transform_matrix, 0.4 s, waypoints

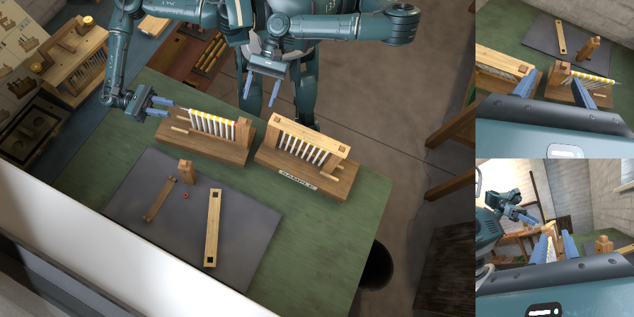R 287 -471 1077, 51 84 21, 86 -52 -1, 28. L 326 -202 1101, 63 -40 -66, -52 -85 2, 68. Base. Camera 825 -390 1907, -37 10 -92, 22 98 1
right matrix: -0.101 0.856 0.507 0.287 -0.182 -0.517 0.837 -0.471 0.978 -0.007 0.208 1.077; gripper: 0.028
left matrix: 0.574 -0.518 0.634 0.326 -0.332 -0.855 -0.399 -0.202 0.749 0.018 -0.663 1.101; gripper: 0.068
base: 0.000 0.000 0.000

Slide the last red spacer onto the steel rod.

right matrix: 0.085 0.855 0.511 0.432 0.132 -0.518 0.845 -0.494 0.988 -0.004 -0.157 1.061
left matrix: 0.575 -0.519 0.633 0.327 -0.333 -0.854 -0.399 -0.203 0.748 0.019 -0.664 1.101
